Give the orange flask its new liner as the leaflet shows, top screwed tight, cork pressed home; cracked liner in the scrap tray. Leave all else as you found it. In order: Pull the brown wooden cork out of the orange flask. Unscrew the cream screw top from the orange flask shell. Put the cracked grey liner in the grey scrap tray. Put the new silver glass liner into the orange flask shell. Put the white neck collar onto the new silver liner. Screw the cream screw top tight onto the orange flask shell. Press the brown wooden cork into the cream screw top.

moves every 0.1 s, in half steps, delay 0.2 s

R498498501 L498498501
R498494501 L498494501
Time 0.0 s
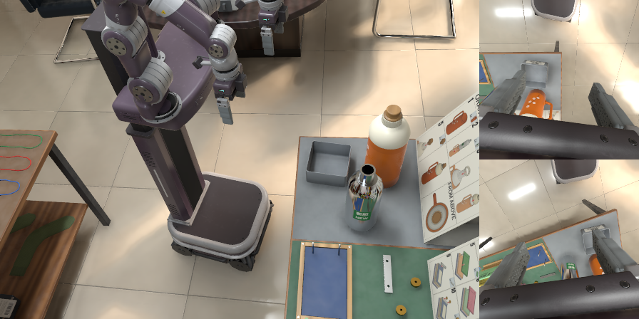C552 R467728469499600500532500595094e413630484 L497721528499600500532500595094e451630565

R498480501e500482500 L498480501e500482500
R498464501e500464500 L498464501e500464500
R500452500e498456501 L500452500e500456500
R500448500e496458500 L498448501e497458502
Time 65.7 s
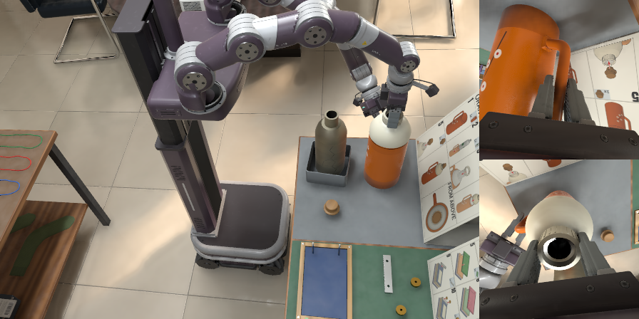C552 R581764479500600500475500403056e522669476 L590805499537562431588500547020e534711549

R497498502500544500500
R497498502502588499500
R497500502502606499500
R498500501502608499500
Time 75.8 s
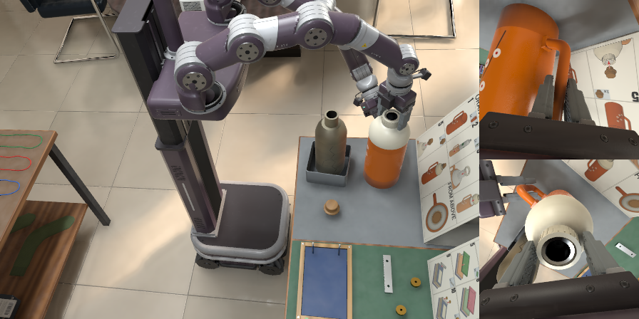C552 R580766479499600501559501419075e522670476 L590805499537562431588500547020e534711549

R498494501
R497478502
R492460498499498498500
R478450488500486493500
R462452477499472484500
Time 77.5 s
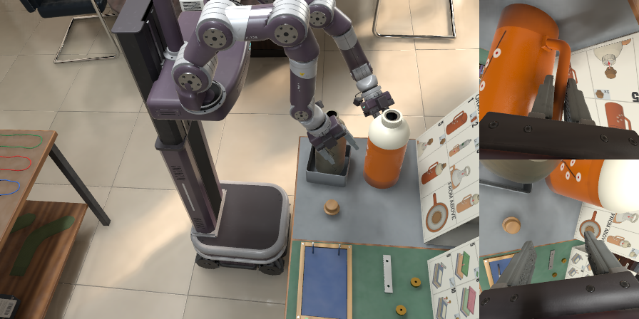C552 R540780456553584491582452532072e509664460 L590805499536562431588500547020e534711549

R466598472445450492500
R474598474445452495497
R481598477444454498497
R488592477448458500500
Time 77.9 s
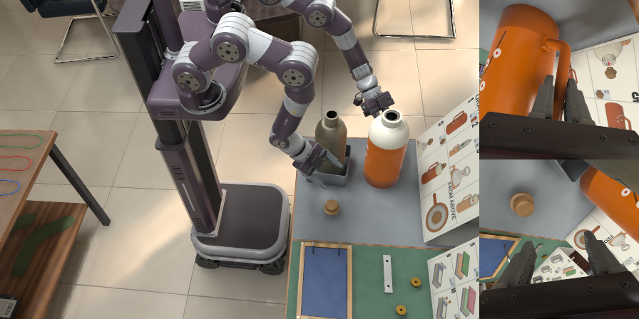C552 R533800450564575484557468575070e510693454 L590805499536562431589500546020e534711549

R491572482461470501500
R495548489472480501500
R500522496
R500506500496498500500
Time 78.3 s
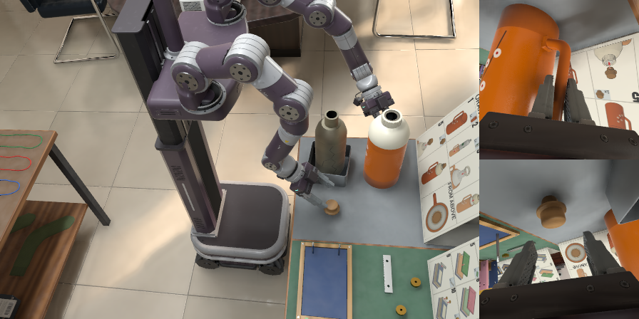C552 R531818446569569478533496594069e506712452 L590805499536562430589500546020e534711549

R500500500
hold
R500502500
R509510499
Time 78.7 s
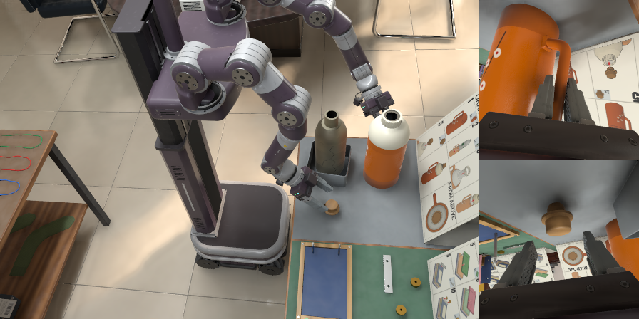C552 R531819446570568477531500595069e506714452 L590805499536562430589500546020e534711549

R515522498
R518526495
R517524494
R511518495
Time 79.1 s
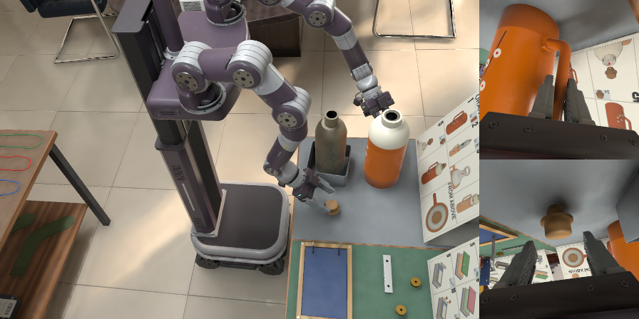C552 R533823445570568477531500595069e506717453 L590805499536562430589500546020e534711549

R508512497
hold
hold
hold
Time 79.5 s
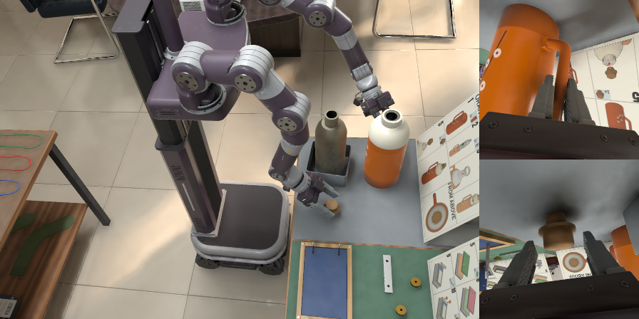C552 R536827444570568477531500595069e506720453 L590805499536562430589500546020e534711549

R498498501500500500460
R498498501500500500460
R500498500500500500468
hold
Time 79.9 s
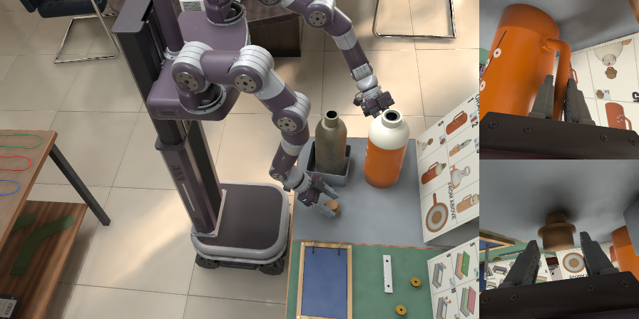C552 R536827444570568477531500595040e506720453 L590805499536562430589500546020e534711549

hold
hold
R498480501
R499460503
R508436509500496500500
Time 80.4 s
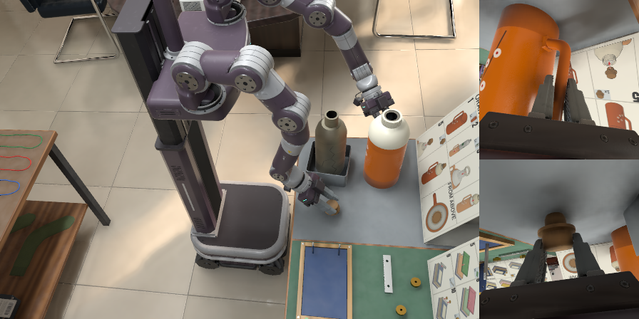C552 R536826444570568477531500595040e506718453 L590805499536562430589500546020e534711549

R517418515500494500500
R525406520500492500500
R529402524499490498500
R532400525501490497500
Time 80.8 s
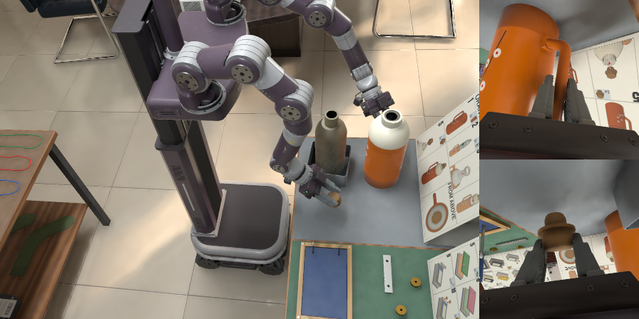C552 R539812446570568479528500596040e510702454 L590805499536562430589500546020e534711549

R535400525502490499500
R539400525500490500500
R541402524500490500500
R546404523500490500500
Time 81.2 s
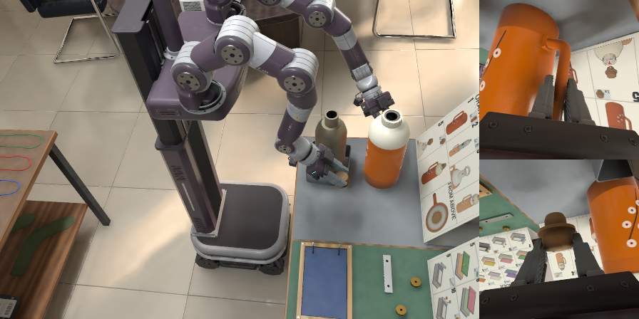C552 R547788452572568485520500598040e511680459 L590805499536562430589500546020e534711549

R550404523499492498500
R550406523500492500500
R550406523500492500500
R551406524500492500500
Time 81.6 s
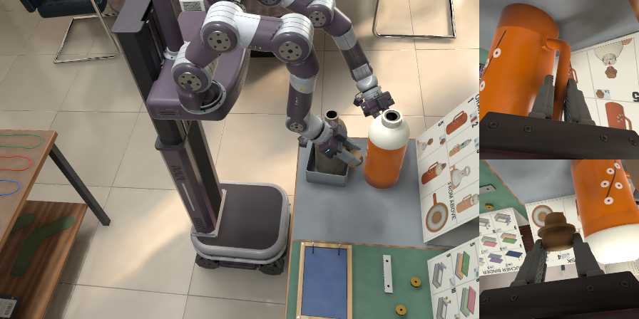C552 R555771457572568489515500599040e507660463 L590805499536562430589500546020e534711549

R553408528502492499500
R558420539502488499500
R565440551500486500500
R566468562500484500500
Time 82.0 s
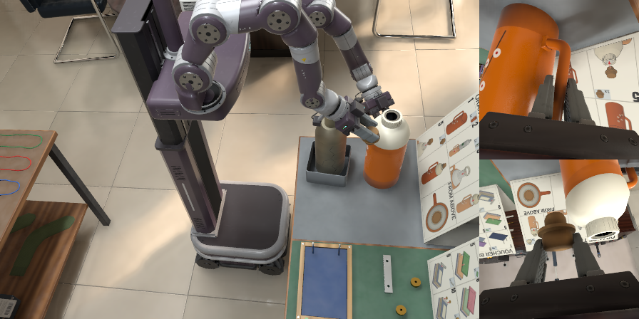C552 R567751462573568493509500600040e502645468 L590805499536562430589500546020e534711549

R562490567500484500500
R544504555499488498500
R526508538501492497500
R510504520
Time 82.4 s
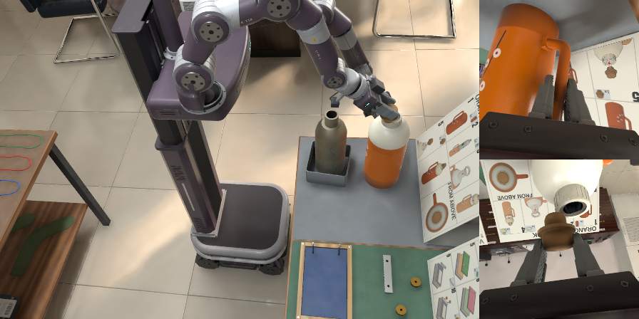C552 R581746475573568501498500600040e505647474 L590805499536562430589500546020e534711549

hold
hold
R497500499
R497502499
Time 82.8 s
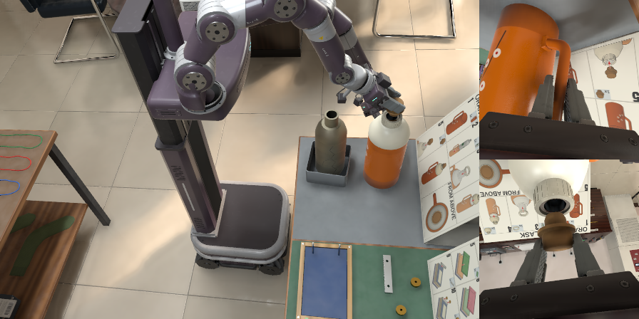C552 R583747479574568503496500600040e506648475 L590805499536562430589500546020e534711549

R495510503498500501500
R493518504
R493526504
R497528502
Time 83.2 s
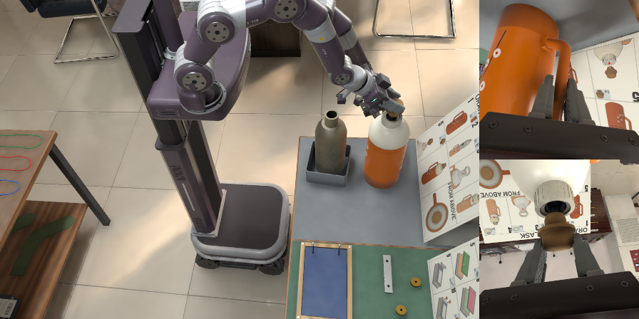C552 R583749479573568503496500600040e507649475 L590805499536562430589500546020e534711549

R497522502
R497516502
R498512501
R497510499
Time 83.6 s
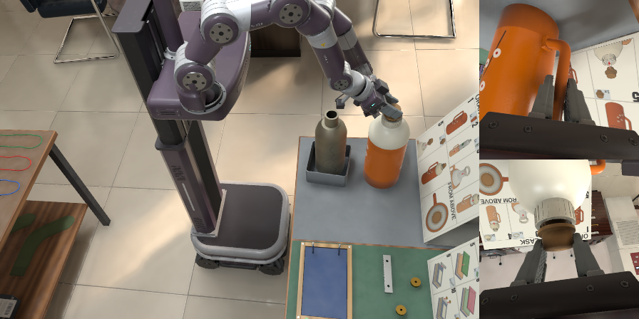C552 R582755479573568503496500600040e509653476 L590805499536562430589500546020e534711549

R496512500
R497516499
R496518500
hold
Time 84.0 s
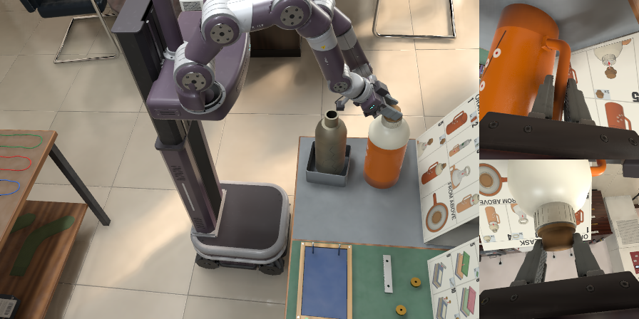C552 R583756479574567503496500600040e509654476 L590805499537562431588500547020e534711549

hold
R497510499
R497504499
R498500501
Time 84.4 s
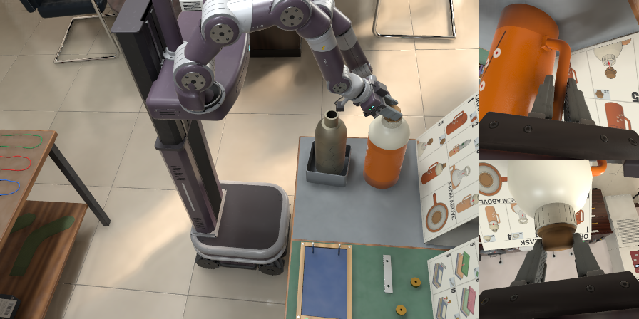C552 R583756479574567503496500600040e510655476 L590805499537562431588500547020e534711549

R497494502
hold
hold
hold
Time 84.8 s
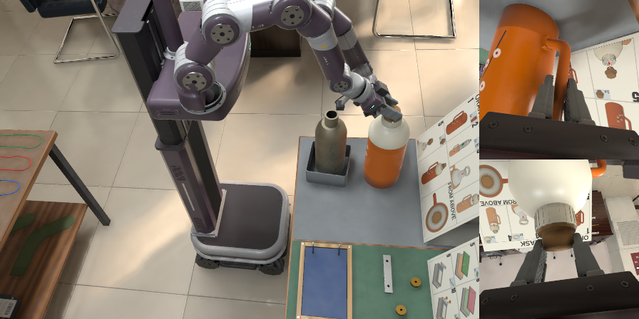C552 R583756479573568503496500600040e509654476 L590805499536562430589500546020e534711549

R497494499500498500530 L497498499500500500517
hold
hold
hold
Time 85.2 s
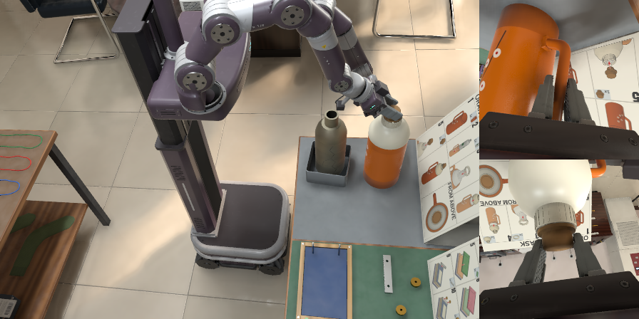C552 R583755479573568503495500600070e509653475 L590805499536562430589500546037e534711549

R496498500 L497496502
R486488500 L491486513
R472476501 L486476523500500500506
R460462500 L479464535
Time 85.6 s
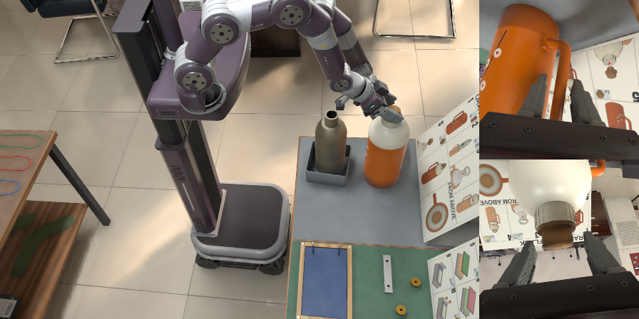C552 R582754479573568503495500600070e508652475 L590804500536562430589500546037e534709549

R451452501500500500505 L474456545500500500514
R445446499 L472450549
R445442499500500500503 L471446552500500500516
R447440498 L471444552
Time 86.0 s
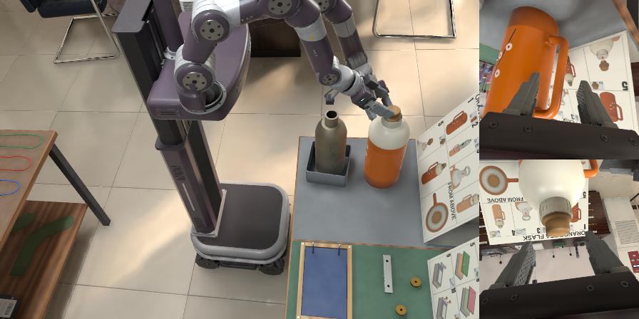C552 R572745479573568503495500600075e500642475 L585796509537562431588500547057e535697554

R447442498 L473446548500502500507
R457454499 L479456537
R471468499 L484470527498500501500
R487484499 L492484514
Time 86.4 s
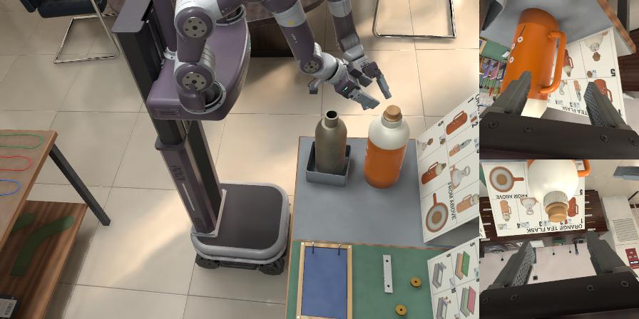C552 R561733479573568503495500600078e488632475 L580785519537562431589499547080e535685561

R496494498500500500503
hold
hold
hold
